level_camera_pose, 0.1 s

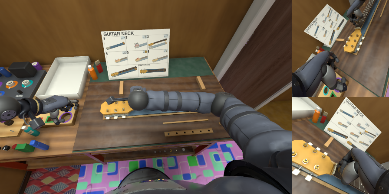R -56 542 367, -4 99 9, -7 -10 99, 0, tips 21 45 80, 17 48 125, 6 43 74, -10 40 66, -22 39 60. L -338 500 264, 0 100 0, -50 0 -86, 37, tips 15 -11 112, 15 -82 113, 6 -43 74, -10 -41 66, -21 -39 60. Base. Head -9 54. Camera 1493, 0 81 59, 100 0 0
R486635342496599509493490599000t500500500i500500500m500500500r500500500l500500500 L416625316500600500450500414037t500500500i500500500m500500500r500500500l500500500 B500500500 E500500

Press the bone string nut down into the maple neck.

R486636341491597523493476597000m500500501l501499500 L416625316500600500450500414036m499500499r500500499l501500500
